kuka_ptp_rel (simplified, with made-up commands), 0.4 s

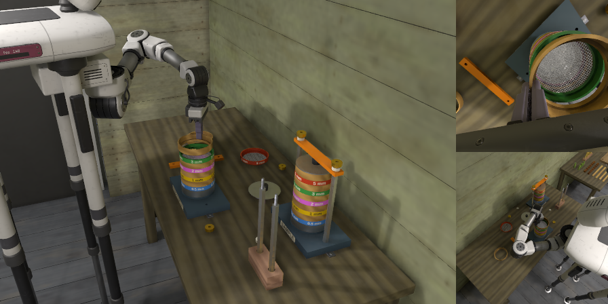R joints -55 106 83 140 74 81 -44, 528 -93 987, 0 -1 -100, -65 -76 1, 3. Torso joints 665. Base. Camera -88 -1309 1673, 45 75 -49, 85 -52 0

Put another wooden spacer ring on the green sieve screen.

PTP_REL {A1 0.25, A2 -0.10, A3 0.50, A4 0.01, A5 0.45, A6 -0.22, A7 -0.18}
GRIP(0.0)
